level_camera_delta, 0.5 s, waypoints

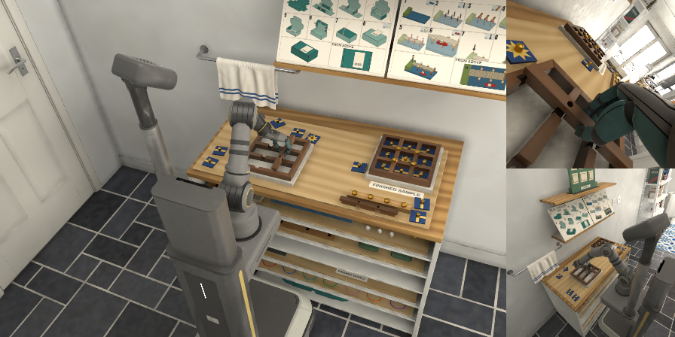R -10 1272 1445, 15 99 -7, 90 -17 -41, 13, tips 13 24 104, 18 50 106, 3 50 106. Base. Camera 1341, -7 68 73, 99 11 0

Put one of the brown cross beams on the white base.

R496508501495500489487t500503499i500499499m500500500 B500500500
